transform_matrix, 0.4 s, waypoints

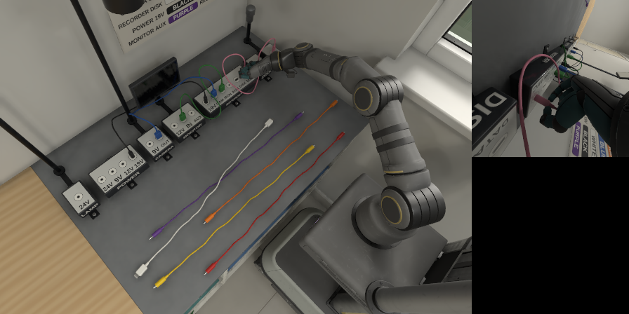R 701 -103 862, 88 0 -48, -2 100 -3, 5, tips 13 26 90, 15 50 92, 5 38 52. Base. Camera 213 452 1655, 29 -34 -90, -69 -72 5
matrix: -0.483 -0.021 0.875 0.701 -0.037 0.999 0.004 -0.103 -0.875 -0.030 -0.484 0.862; gripper: 0.005; thumb: 0.013 0.026 0.090; index: 0.015 0.050 0.092; middle: 0.005 0.038 0.052
base: 0.000 0.000 0.000

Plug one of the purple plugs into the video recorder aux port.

matrix: -0.483 -0.021 0.875 0.701 -0.037 0.999 0.004 -0.103 -0.875 -0.030 -0.484 0.868; thumb: 0.014 0.027 0.090; index: 0.014 0.053 0.092; middle: 0.005 0.036 0.058
